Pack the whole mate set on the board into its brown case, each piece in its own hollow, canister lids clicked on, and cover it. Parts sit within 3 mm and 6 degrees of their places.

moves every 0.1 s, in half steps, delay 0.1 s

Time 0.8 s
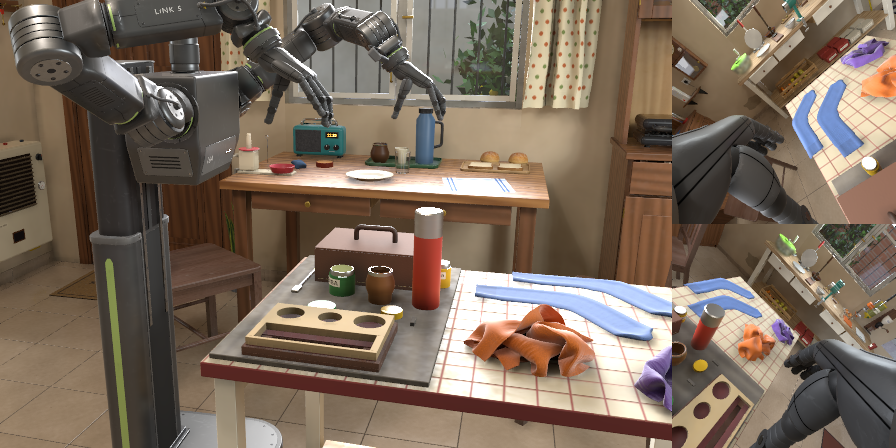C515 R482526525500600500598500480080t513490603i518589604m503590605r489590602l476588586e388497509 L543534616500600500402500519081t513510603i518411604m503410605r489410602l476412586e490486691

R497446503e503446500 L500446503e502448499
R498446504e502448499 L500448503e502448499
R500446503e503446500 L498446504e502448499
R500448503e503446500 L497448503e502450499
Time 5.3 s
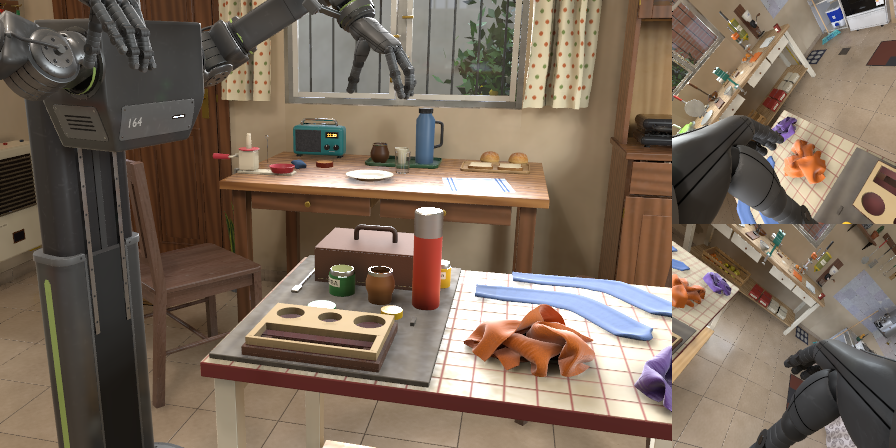C515 R431504460500600500587500451080t513490603i518589604m503590605r489590602l476588586e336474474 L513521529495600504422493562081t513510603i518411604m503410605r489410602l476412586e495471618

L451618535501568517500e554638554
L448616548496572514500e544654570
L453610559491570508500e528656581
L461600569487564500500e511648586
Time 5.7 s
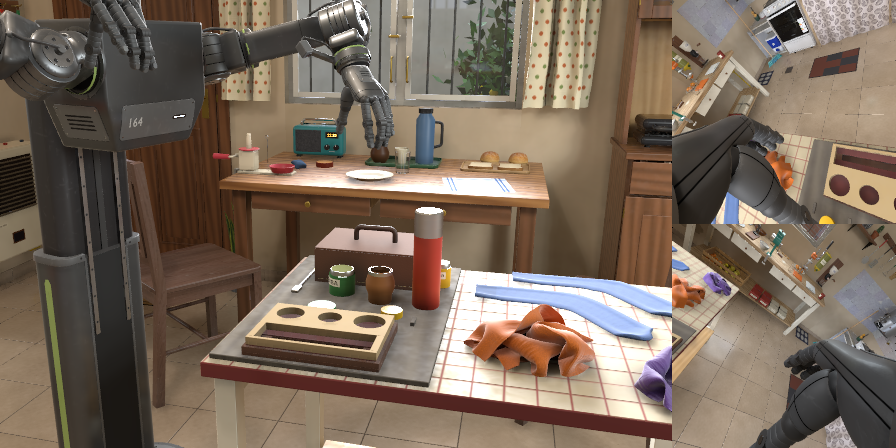C515 R431504459500600500587500451080t513490603i518589604m503590605r489590602l476588586e336474474 L506539534489599507449488585081t513510603i518411604m503410605r489410602l476412586e502488625

L469588572486556493500e493634589
L476574572487546490500e482608585
L482560564490536488500e476588574
L486544553493528488500e476564559
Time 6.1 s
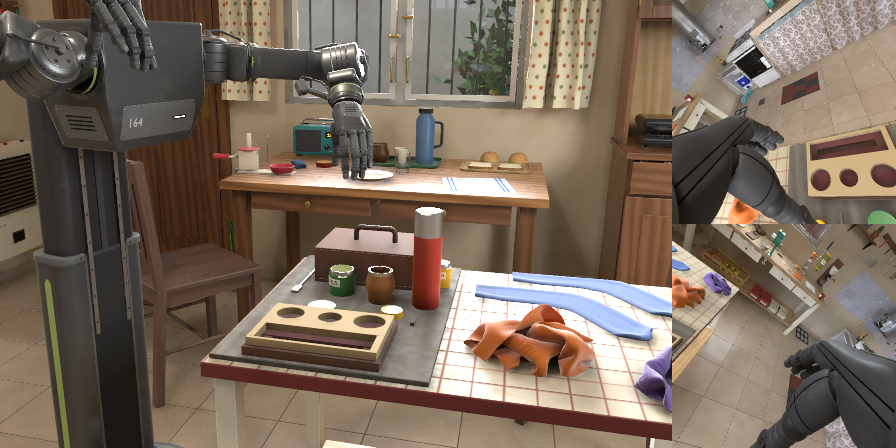C515 R431504460500600500587500451080t513490603i518589604m503590605r489590602l476588586e336474474 L500555546496600502481498598081t513510603i518411604m503410605r489410602l476412586e501515643

L492528538495518491500e482538541
L495514522e489518522
hold
hold
